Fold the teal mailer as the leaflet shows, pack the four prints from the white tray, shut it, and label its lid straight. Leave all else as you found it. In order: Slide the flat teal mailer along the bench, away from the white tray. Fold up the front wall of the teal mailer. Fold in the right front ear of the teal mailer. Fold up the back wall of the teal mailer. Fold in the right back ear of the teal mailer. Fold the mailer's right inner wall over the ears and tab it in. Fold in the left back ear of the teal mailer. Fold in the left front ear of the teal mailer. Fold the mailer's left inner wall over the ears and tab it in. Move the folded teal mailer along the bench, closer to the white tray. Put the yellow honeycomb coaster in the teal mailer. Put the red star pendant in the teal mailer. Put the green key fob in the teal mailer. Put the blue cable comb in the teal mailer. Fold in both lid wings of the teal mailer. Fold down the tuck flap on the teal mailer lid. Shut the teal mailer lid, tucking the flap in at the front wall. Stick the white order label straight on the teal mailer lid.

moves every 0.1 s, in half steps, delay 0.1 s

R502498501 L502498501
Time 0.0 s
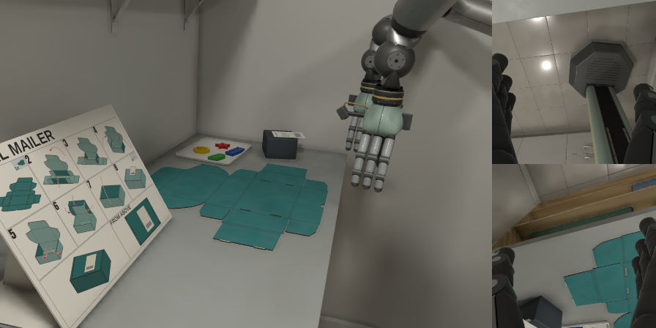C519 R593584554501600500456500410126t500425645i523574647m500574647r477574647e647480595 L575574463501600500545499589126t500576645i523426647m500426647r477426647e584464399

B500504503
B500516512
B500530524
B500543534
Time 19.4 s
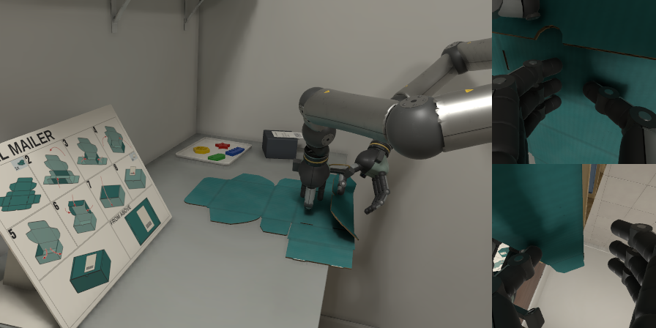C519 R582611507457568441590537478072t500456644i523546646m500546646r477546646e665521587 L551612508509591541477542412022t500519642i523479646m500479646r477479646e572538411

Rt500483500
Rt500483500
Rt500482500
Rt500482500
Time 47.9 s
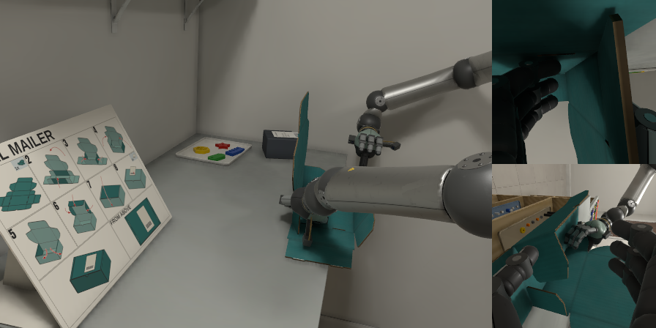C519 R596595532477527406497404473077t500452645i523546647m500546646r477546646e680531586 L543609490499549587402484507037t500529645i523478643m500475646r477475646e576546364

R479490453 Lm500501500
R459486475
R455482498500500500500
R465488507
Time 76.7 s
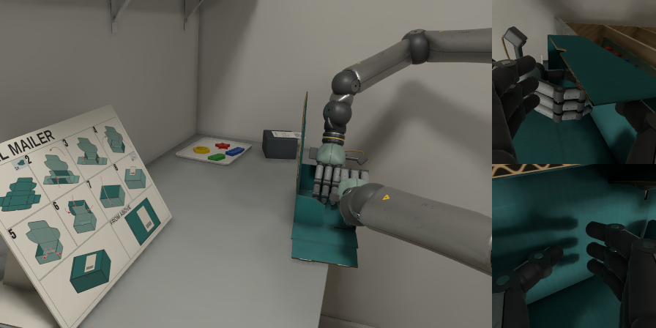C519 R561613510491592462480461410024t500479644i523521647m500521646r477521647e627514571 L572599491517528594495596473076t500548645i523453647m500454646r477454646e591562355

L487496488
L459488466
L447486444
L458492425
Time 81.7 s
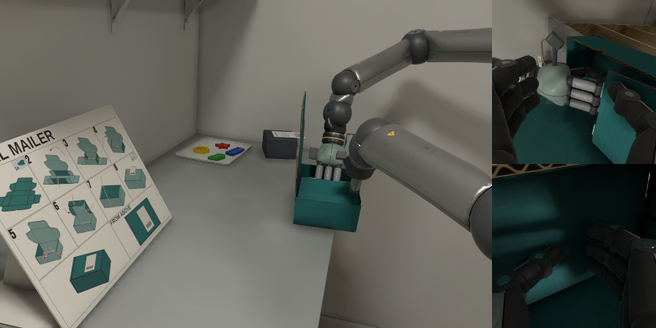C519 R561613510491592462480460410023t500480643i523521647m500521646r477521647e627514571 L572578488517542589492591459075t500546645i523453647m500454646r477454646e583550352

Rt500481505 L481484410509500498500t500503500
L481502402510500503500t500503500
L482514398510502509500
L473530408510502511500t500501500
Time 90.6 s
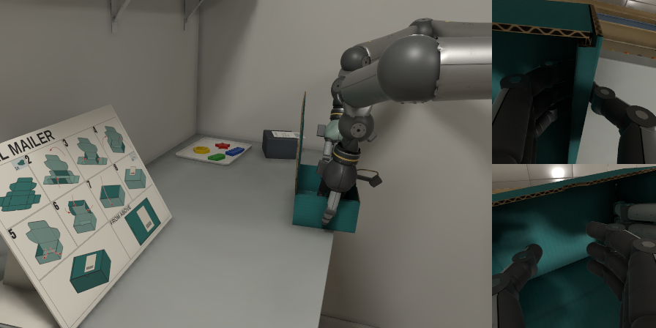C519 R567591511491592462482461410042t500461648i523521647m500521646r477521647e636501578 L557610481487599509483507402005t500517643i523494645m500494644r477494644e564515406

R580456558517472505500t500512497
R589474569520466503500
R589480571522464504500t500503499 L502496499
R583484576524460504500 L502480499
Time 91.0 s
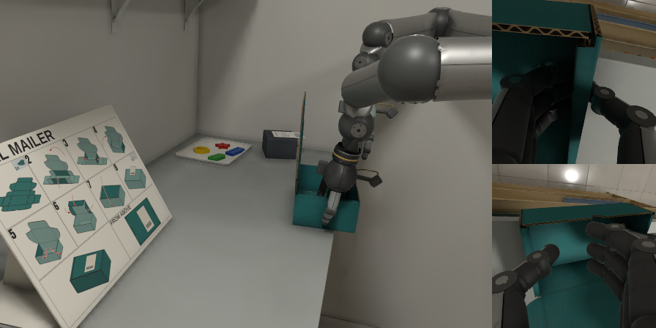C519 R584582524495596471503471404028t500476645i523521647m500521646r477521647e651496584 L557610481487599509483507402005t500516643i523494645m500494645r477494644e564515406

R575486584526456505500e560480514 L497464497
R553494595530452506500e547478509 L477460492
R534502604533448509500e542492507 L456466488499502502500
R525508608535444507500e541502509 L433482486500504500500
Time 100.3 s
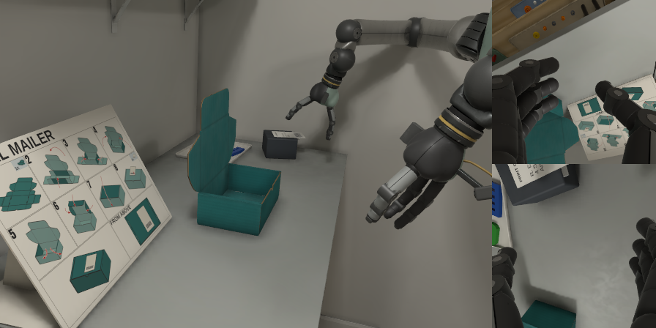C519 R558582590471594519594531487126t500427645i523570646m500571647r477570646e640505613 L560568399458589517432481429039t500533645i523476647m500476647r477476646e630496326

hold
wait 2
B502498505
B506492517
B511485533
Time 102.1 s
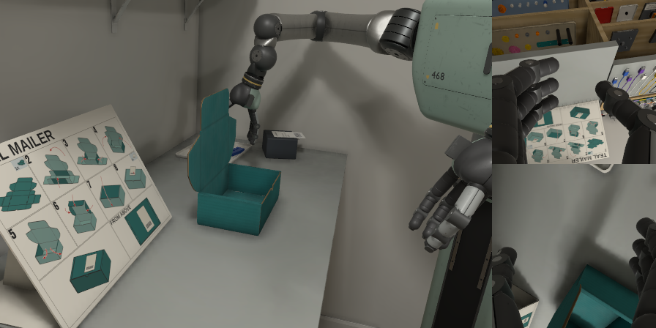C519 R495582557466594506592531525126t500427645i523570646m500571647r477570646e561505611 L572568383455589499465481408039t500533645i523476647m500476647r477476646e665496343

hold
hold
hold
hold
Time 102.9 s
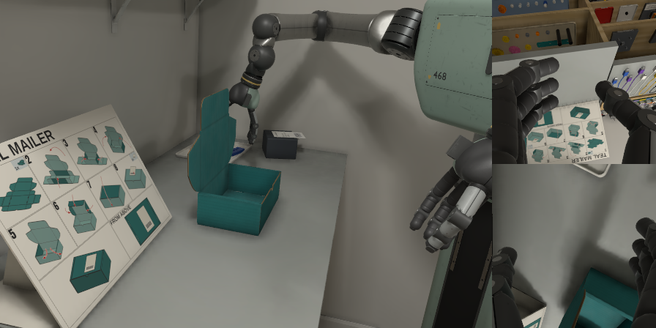C519 R492583563469595509595530505123t500428645i523568647m500569647r477568647e561505611 L572568383455589499465481408039t500533645i523476647m500476647r477476646e665496343

R470510565489560495500t500510500i500490500m500490500r500490500
R473508563489560495500t500510499i500490500m500490499r500490500
R472506565489560495500t500508499i500489500m500490499r500489500
R472506565489560495500t500507499i500489500m500489499r500488500
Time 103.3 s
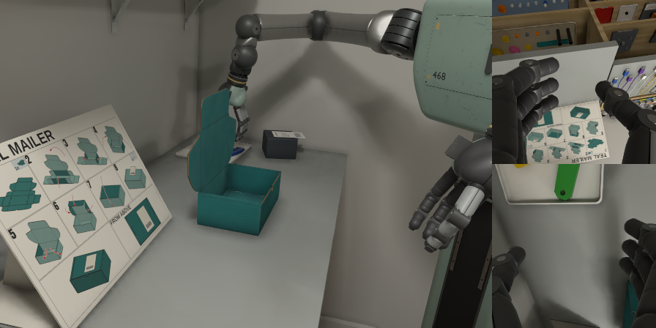C519 R485586577479597512588524460099t500439645i523556647m500556647r477556647e559504609 L572568383455589499465481408039t500533645i523476647m500476647r477476646e665496343

R473508563489562495500t500506500i500495500m500495500r500495500
R473508563489560495500t500507500i500495500m500494500r500495500
R470508565489560495500t500508500i500496500m500495501r500497500
R473508563489560495500t500499500i500498500m500497500r500498500e468486473
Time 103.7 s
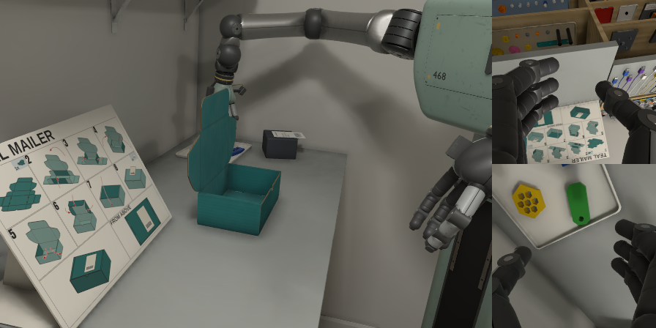C519 R479588591489599511561515423085t500446645i523548647m500549646r477548647e555503606 L572568383455589499465481408039t500533645i523476647m500476647r477476646e665496343

R472508565489562495500t500509500i500493500m500493500r500493500
R473506563489560495500t500501500i500499500m500499500r500499500
R475508564489558495500t500505500
R476508560491554495500t500506500i500498500m500498500r500498500
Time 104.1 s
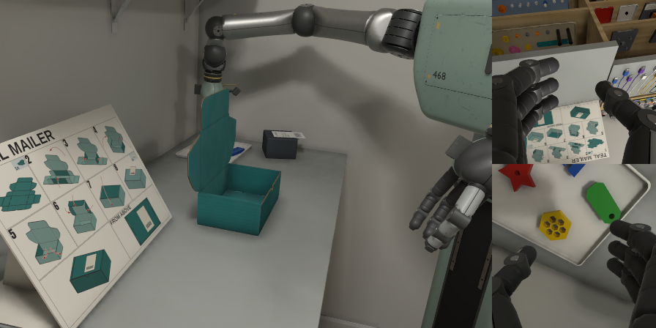C519 R472590605497600504520505402078t500450645i523545647m500545647r477545647e546501598 L572568383455589499465481408039t500533645i523476647m500476647r477476646e665496343

R479508556491552495500t500503500i500501500m500501500r500501500e438508432
R483502541494538498500e451508437
Re475504469
R501496504500504500500
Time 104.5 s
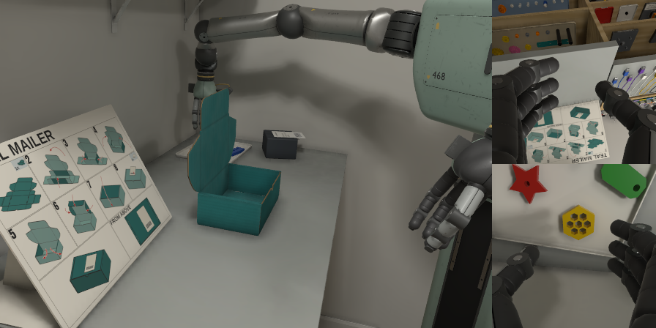C519 R468592613500600500493500400075t500453645i523546647m500546647r477546647e536503587 L572568383455589499465482408039t500533645i523476647m500476647r477476646e665496343

R504496501
hold
hold
hold
hold
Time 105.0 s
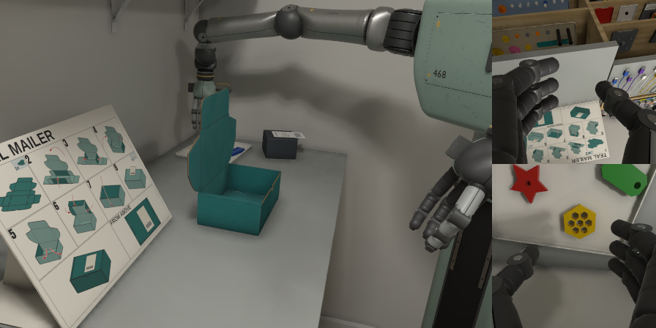C519 R468592614500600500493500400076t500453645i523546647m500546647r477546647e535503586 L572568383455589499465481408039t500533645i523476647m500476647r477476646e665495343

R502498499
hold
hold
R498540491t500501500i500498500m500498500r500498500
R495580486i500499500m500499500r500499500
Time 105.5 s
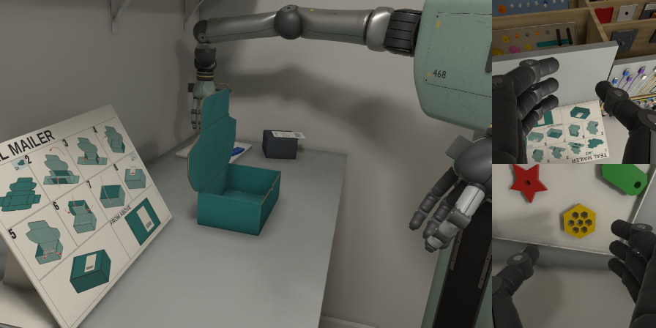C519 R468593614500600500493500400076t500453645i523546647m500546647r477546647e534505585 L572568383455589499465481408039t500533645i523476647m500476647r477476646e665495343

R497586489t500509499i500495500m500495500r500495500e491546481
R499574496t500502500i500498500m500498500r500498500e494542484
R501556498t500505500i500496500m500496500r500496500e494538482
R502538499t500498500i500501500m500501500r500501500e494532482
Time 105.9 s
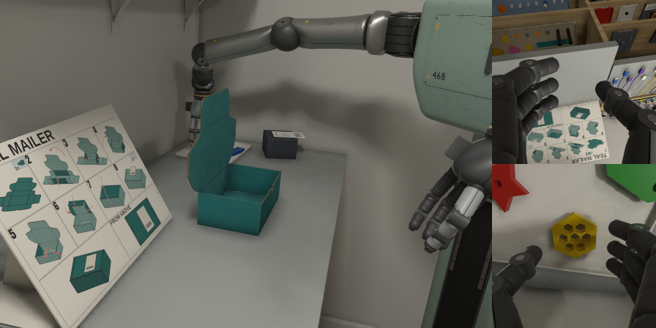C519 R467611612501600500493500400068t500457645i523543647m500543647r477543647e532515581 L572568383455589499465481408039t500533645i523476647m500476647r477476646e665496343

R502516499i500501500m500501500r500501500e499518489
R504502499e501506496
Re499504496
hold
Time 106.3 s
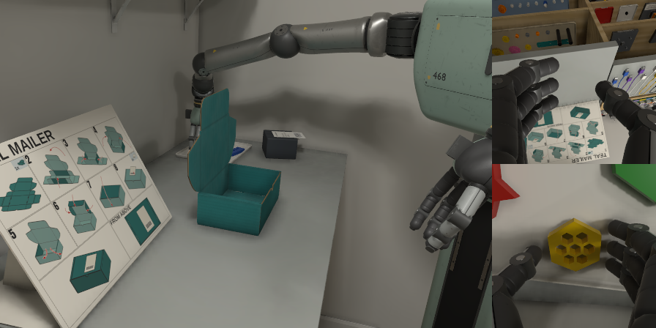C519 R467615611500600499493499400069t500456645i523543646m500543646r477543646e532517580 L572568383455589499465481408039t500533645i523476647m500476647r477476646e665496343

Rt500502500i500498500m500498500r500498500
Rt500505500i500495500m500495500r500495500
hold
Rt500505500i500495500m500495500r500495500
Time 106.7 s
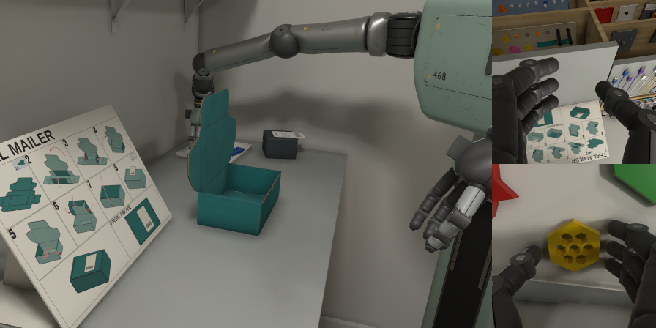C519 R467615611500600499493499400065t500458645i523540646m500540646r477540646e532517580 L572568383455589499465481408039t500533645i523476647m500476647r477476646e665496343

Rt500505500i500495500m500495500r500495500
Rt500505500i500495500m500495500r500495500
Rt500505500i500495500m500495500r500495500
Rt500505500i500495500m500495500r500495500
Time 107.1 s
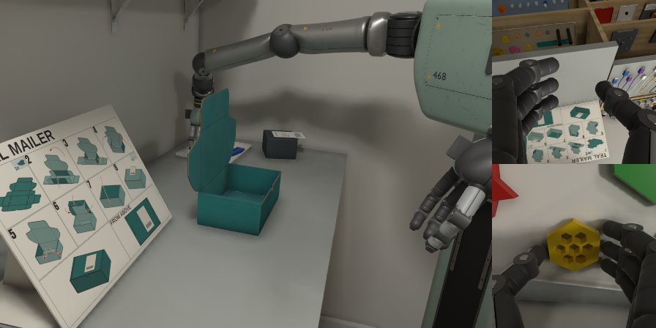C519 R467615611500600500493500400057t500461645i523536646m500536646r477536646e532517580 L572568383455589499465481408039t500533645i523476647m500476647r477476646e665496343

Rt500505500i500495500m500495500r500495500
Rt500505500i500495500m500495500r500495500
Rt500505500i500495500m500495500r500495500
Rt500500499i500495500m500501500r500495500
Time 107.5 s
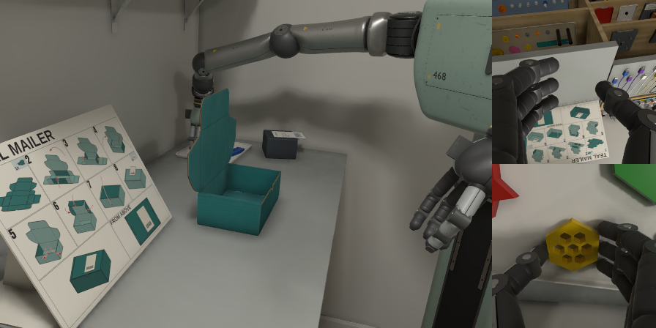C519 R467615611500600500493500400051t500464645i523531646m500533647r477531646e532517580 L572568383455589499465481408039t500533645i523476647m500476647r477476646e665496343

Ri500495500r500495500
Ri500501500r500495500
Ri500501500r500495500
Rr500495500
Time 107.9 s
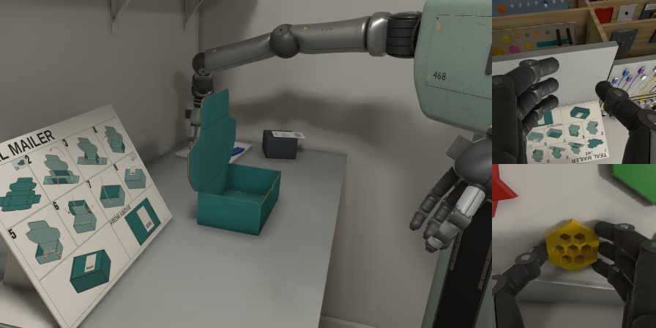C519 R467615611500600499493499400053t500463644i523530646m500533646r477526646e532517580 L572568383455589499465481408039t500533645i523476647m500476647r477476646e665496343

Rr500495500
R504502501502500501500
Rr500495500
hold
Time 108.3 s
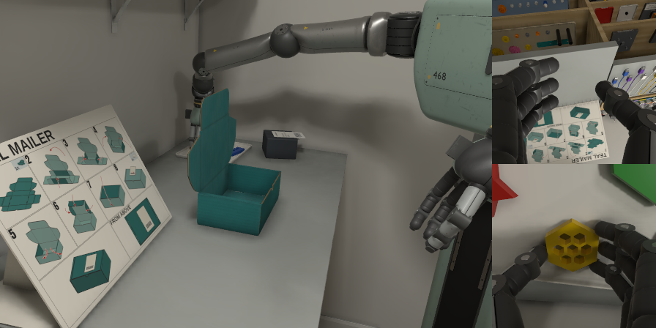C519 R467615611500600500493499400053t500463644i523530646m500533646r477523647e532517580 L572568383455589499465481408039t500533645i523476647m500476647r477476646e665496343

Rr500495500
Rr500495500
Rt500500501r500495500
Rr500495500
Rr500494500
hold
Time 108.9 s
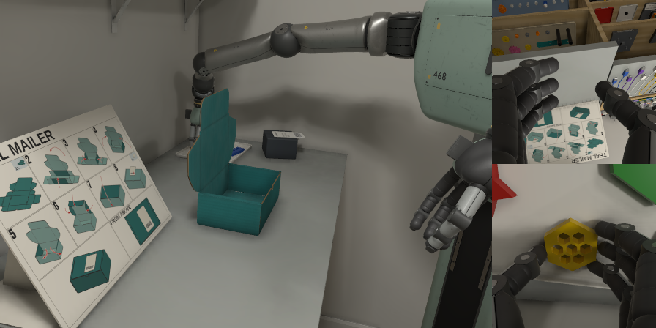C519 R467615611500600500493499400054t500462645i523530646m500534646r477521647e532517581 L572568383455589499465482408039t500533645i523476647m500476647r477476646e665496343

Rr500494500
Rr500494500
Rr500494500
Rr500494499
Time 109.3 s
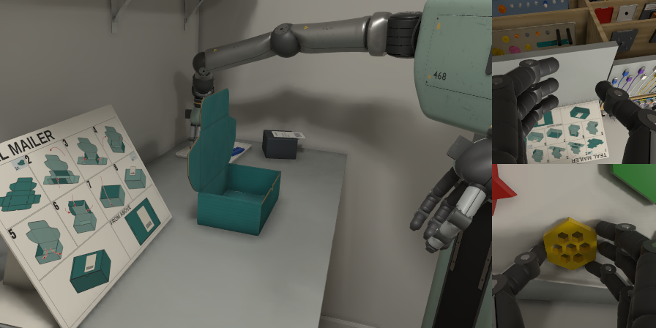C519 R466615611499600500493500400054t500461645i523530646m500534646r477518647e532517581 L572568383455589499465482408039t500533645i523476647m500476647r477476646e665496343

Rr500493499
hold
R506502502t500503500i500498500m500499500r500499500
Rt500507499i500495500m500496500r500499499
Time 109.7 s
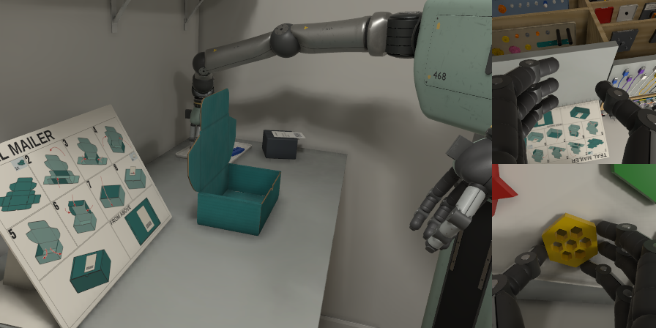C519 R466615611500600500493500400054t500462645i523531646m500534646r477512646e532517580 L572568383455589499465481408039t500533645i523476647m500476647r477476646e665496343

Rt500512498i500493499m500494499r500497498
Rm500494499
Rt500511498i500492499m500493499r500496499
hold
Rm500493499
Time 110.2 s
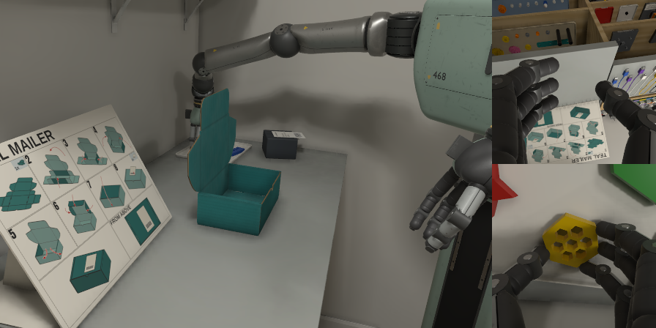C519 R467615611500600500493500400050t500465645i523530646m500532646r477512646e532517580 L572568383455589499465481408039t500533645i523476647m500476647r477476646e665496343

hold
hold
R506468502
R509440498
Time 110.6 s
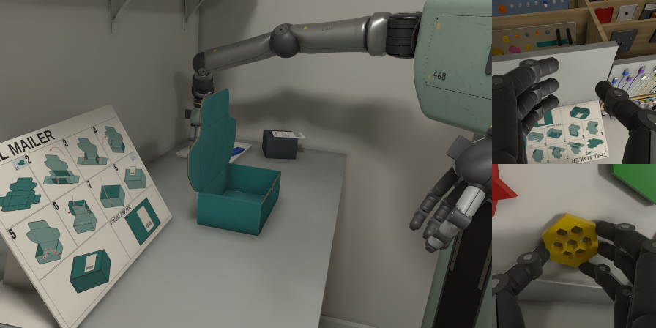C519 R467613611500600500493500400050t500465645i523530647m500532646r477511646e533515582 L572568383455589499465482408039t500533645i523476647m500476647r477476646e665496343

R521436483499502502500
R536446464501502504500
R543454454502502507500
R551468441502502509500
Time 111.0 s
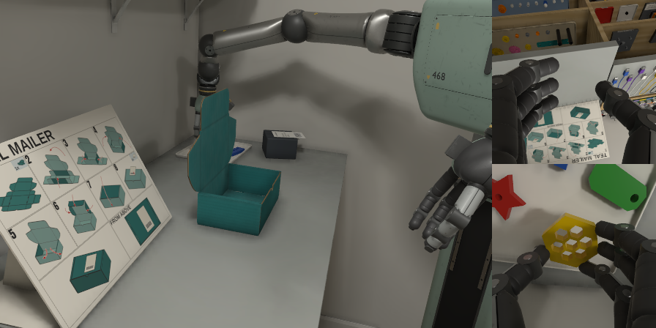C519 R473601605497600501491501400050t500465645i523530647m500532646r477511646e545505598 L572568383455589499465481408039t500533645i523476647m500476647r477476646e665496343

R560484431502502509500
R566492422504502509500
R575492412503504511500
R583490406501504511500
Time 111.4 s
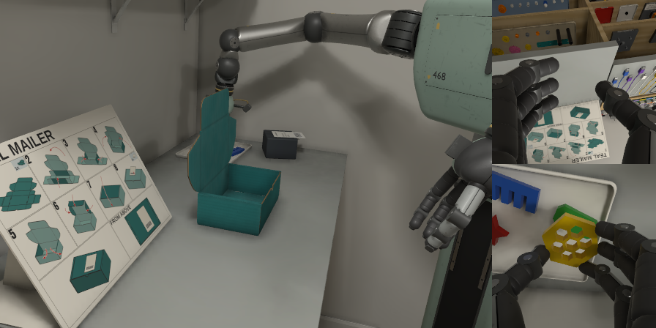C519 R487598589489599504488503401050t500465645i523530647m500532646r477511646e561507610 L572568383455589499465481408039t500533645i523476647m500476647r477476646e665496343

R586488403501504511500
R587486405500504508500
R587484405498504506500
R583482406497506503500
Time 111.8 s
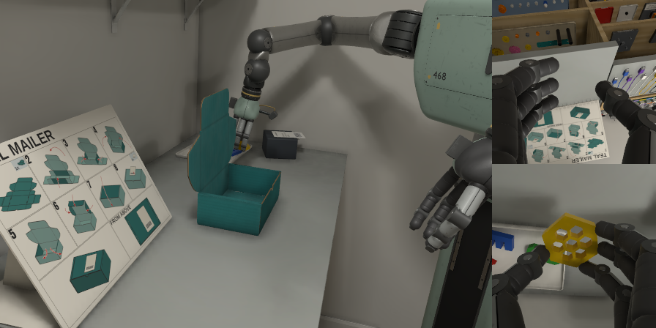C519 R505595569481598506485503401050t500465645i523530647m500532646r477511646e569508615 L572568383455589499465481408039t500533645i523476647m500476647r477476646e665496343

R576480400496506501500
R559482396496506499500
R527486385495506495500
R497492379496504493500e387468418 Le500500500
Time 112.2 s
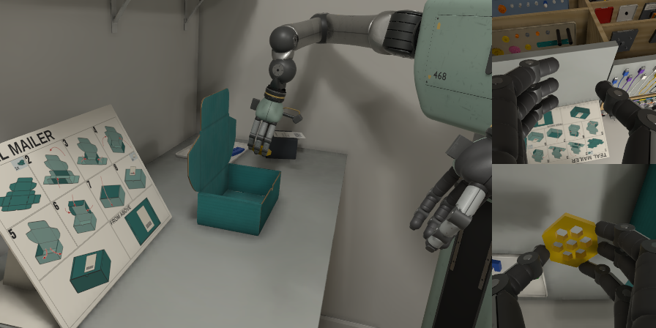C519 R517591545481598504480500402050t500465645i523530647m500532646r477511646e557505608 L572568383455589499465481408039t500533645i523476647m500476647r477476646e665496343

R481494377496504491500e385452395
R472492381496504491500e400444386
R472492381496504491500e415444382
R472490381498504491500e428460381
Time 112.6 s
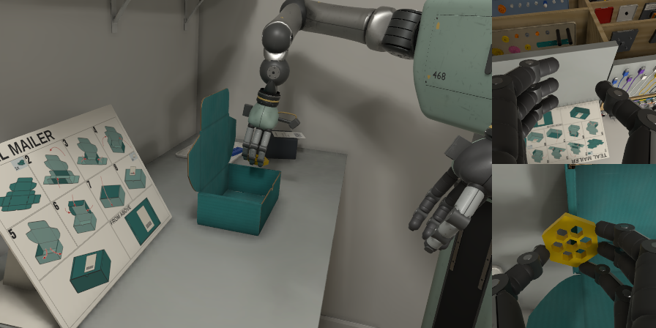C519 R512591518488599503477500403050t500465645i523530647m500532646r477511646e534494583 L572568383455589499465482408039t500533645i523476647m500476647r477476646e665496343

R470490380498504491500e440478383
R467502390496502493500e455494391
R462524411497502495500
R462548442497502497500
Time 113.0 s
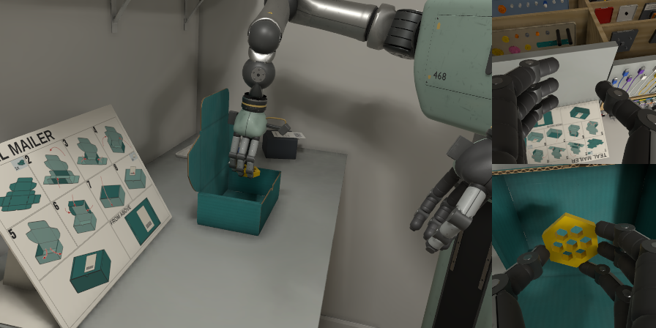C519 R504592494494600502474501403050t500465645i523530647m500532646r477511646e524492559 L572568382455589499465482408039t500533645i523476647m500476647r477476646e665496343

R467566477
R475572500
R488572507500500500500
R497564505
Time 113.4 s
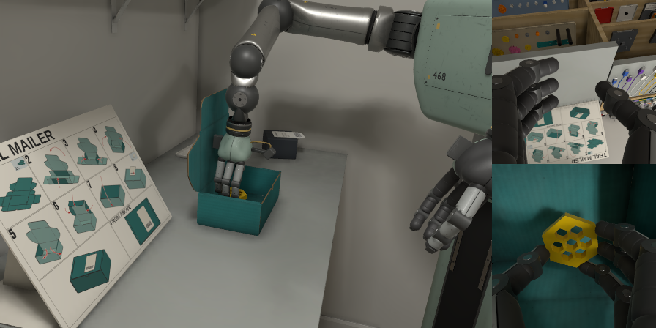C519 R499608491496600502474500403050t500465645i523530647m500532646r477511646e521501553 L572568383455589499465481408039t500533645i523476647m500476647r477476646e665496343

R499548502
R502530501
hold
R503502505
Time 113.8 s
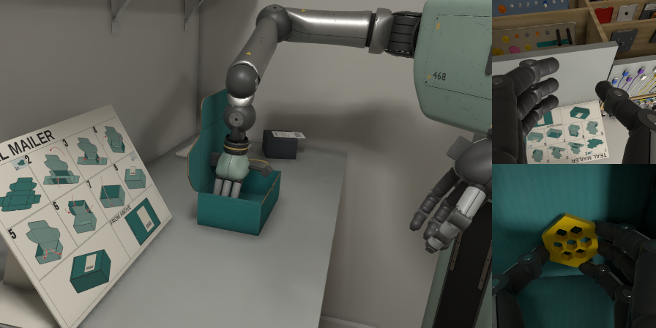C519 R499615491495600501474500403049t500465645i523529646m500532646r477511646e521505551 L572568383455589499465482408039t500533645i523476647m500476647r477476646e665496343

R501502504
hold
hold
R501500502500500500500
hold
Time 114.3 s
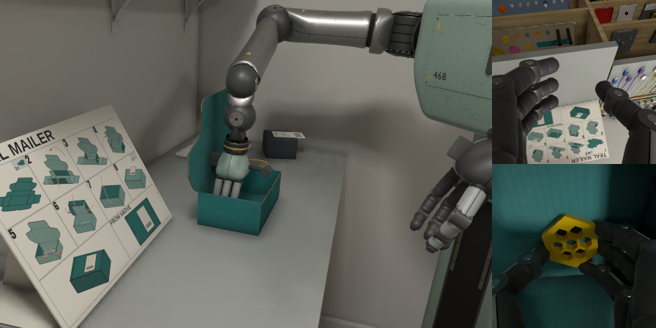C519 R498615491495600501474500403049t500465645i523529646m500532646r477511646e521505552 L572568383455589499465482408039t500533645i523476647m500476647r477476646e665496343

hold
hold
R501498502500500500500
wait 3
Rt500508499i500494499m500494500r500499500
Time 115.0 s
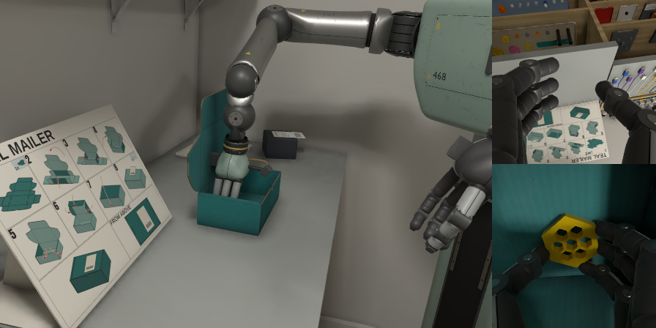C519 R498615491496600501474499403049t500465645i523530647m500532646r477511646e521505552 L572568383455589499465482408039t500533645i523476647m500476647r477476646e665496343

Rt500503500i500498500m500498500
Rt500499500i500501500m500501500r500501500
hold
Rt500499500i500501500r500501500
Ri500501500m500501500r500501500
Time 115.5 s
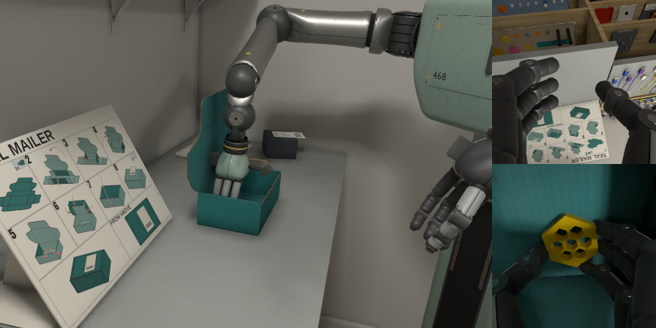C519 R498615491496600501474500403053t500463645i523531647m500533647r477512646e521505552 L572568383455589499465482408039t500533645i523476647m500476647r477476646e665496343

Rt500498500i500503500m500503500r500503500
Rt500494500i500507500m500506500r500508500
Ri500507500m500505500r500512500
Rt500497500i500505500m500503500r500514501
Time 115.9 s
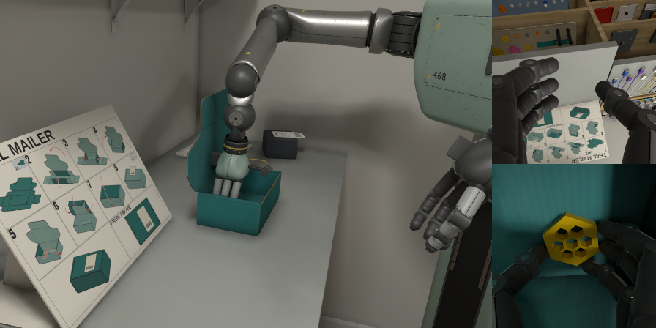C519 R498615491496600501474500403061t500459645i523536647m500538647r477519646e521505552 L572568383455589499465482408039t500533645i523476647m500476647r477476646e665496343

Ri500501500m500499500r500514501
Rt500502500r500513500
Rt500503500
hold
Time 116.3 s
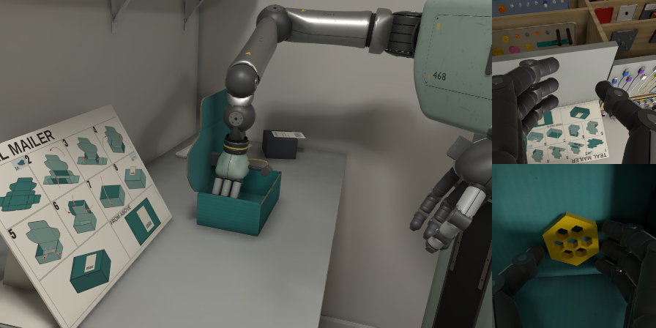C519 R498615491496600501474500403060t500459645i523537647m500537647r477534647e521505552 L572568383455589499465482408039t500533645i523476647m500476647r477476646e665496343

R502496501
R504466501501500502500t500502500
R506430502r500501500
R518406503
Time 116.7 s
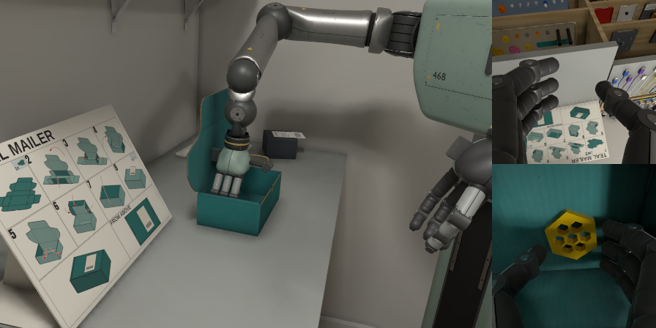C519 R499607491494600501474500403058t500461645i523537647m500537647r477536646e521501554 L572568383455589499465482408039t500533645i523476647m500476647r477476646e665496343

R531402506e510448525
R540422537501496502500e518446542
R544452576503492505500e529454570
R543480604503488505500e539480595
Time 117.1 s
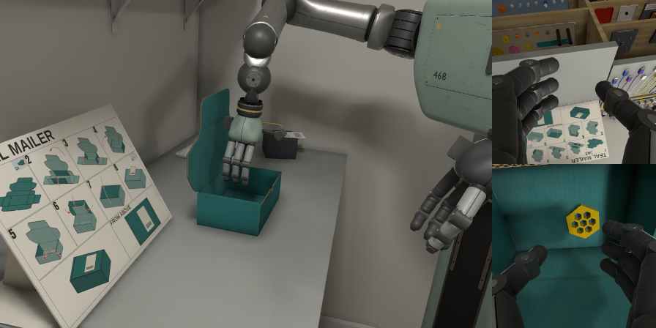C519 R506590499492600502477500403058t500462645i523537647m500537647r477536646e526490565 L572568382455589499465482408039t500533645i523476647m500476647r477476646e665496343

R535498617503486505500e546506606
R532504622504488507500e556518608
R532506620504488507500e567526605
R533506618504486507500e584542613
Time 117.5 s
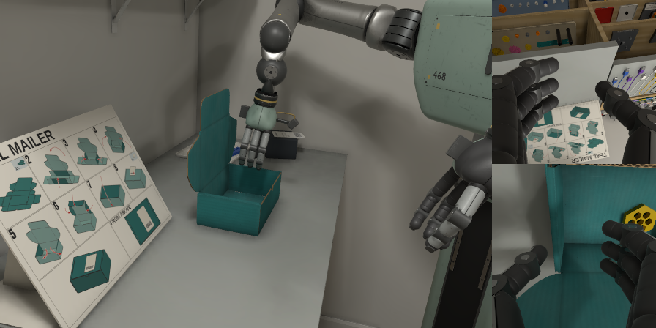C519 R513591525486599503487501401058t500462645i523537647m500537647r477536646e539494590 L572568383455589499465482408039t500533645i523476647m500476647r477476646e665496343

R531504616504486507500
R519506621504486507500
R500510618505484505500
R471514610508480502500
